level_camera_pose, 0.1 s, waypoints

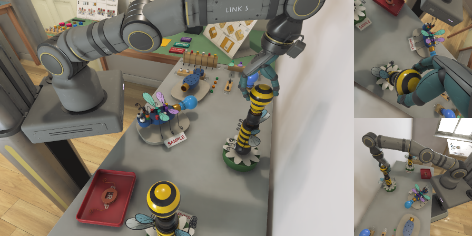R 212 313 410, 41 89 -19, -79 45 41, 52, tips 12 8 105, 20 73 106, 6 73 106. Base. Camera 594, -1 70 72, 100 2 0
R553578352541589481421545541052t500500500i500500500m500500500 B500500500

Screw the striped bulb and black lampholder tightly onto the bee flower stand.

R553580353541589481421545542037t502517498i499491499m499490498 B501500500
